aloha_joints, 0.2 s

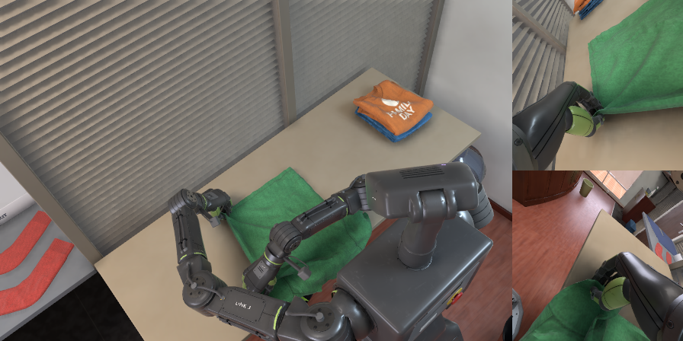R joints 52 -1 -77 97 51 -67 3, 314 202 14, 0 2 -100, 8 100 2, 9, tips 16 39 121, 21 62 124, 4 65 124, -13 63 122, -28 65 110. L joints 70 27 -72 54 103 -66 -62, 599 133 22, 1 0 -100, -18 98 0, 0, tips 17 -44 121, 21 -59 125, 4 -59 124, -13 -54 122, -28 -57 109. Torso joints 479. Base. Camera -174 439 1290, 52 -31 -79, -63 -77 -12
[1.228, 0.463, -1.262, 0.940, 1.794, -1.148, -1.089, 0.00, 0.017, -0.044, 0.121, 0.021, -0.059, 0.125, 0.004, -0.059, 0.124, -0.013, -0.054, 0.122, -0.028, -0.057, 0.109, 0.913, -0.019, -1.350, 1.685, 0.886, -1.163, 0.055, 0.09, 0.016, 0.039, 0.121, 0.021, 0.062, 0.124, 0.004, 0.065, 0.124, -0.013, 0.063, 0.122, -0.028, 0.065, 0.110, 0.479, 0.000, 0.000, 0.000]

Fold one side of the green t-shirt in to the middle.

[1.229, 0.461, -1.261, 0.936, 1.794, -1.149, -1.092, 0.00, 0.018, -0.063, 0.112, 0.020, -0.045, 0.120, 0.005, -0.053, 0.122, -0.013, -0.054, 0.122, -0.028, -0.057, 0.109, 0.909, -0.020, -1.354, 1.675, 0.885, -1.161, 0.051, 0.16, 0.015, 0.034, 0.123, 0.021, 0.064, 0.125, 0.004, 0.063, 0.124, -0.013, 0.060, 0.122, -0.028, 0.063, 0.110, 0.478, 0.000, 0.000, 0.000]
